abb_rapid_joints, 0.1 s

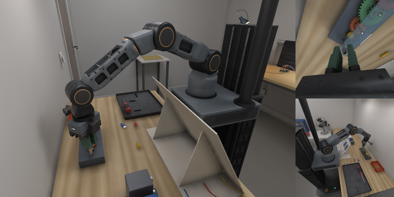R joints -18 59 62 0 59 -120, 622 184 97, -1 0 -100, -67 -74 0, 16. Torso joints 587. Base. Camera 566 717 498, -26 -86 -43, -96 29 -1
MoveAbsJ [-18.1,59.2,62.4,0.2,58.8,-119.9], vmax, fine, tool0;
g_MoveTo 15.8;
Set_torso [587.3];
Set_base [0.0,0.0,0.0];

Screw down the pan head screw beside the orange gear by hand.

MoveAbsJ [-18.1,59.1,62.6,0.4,58.6,-93.1], vmax, fine, tool0;
g_MoveTo 6.8;
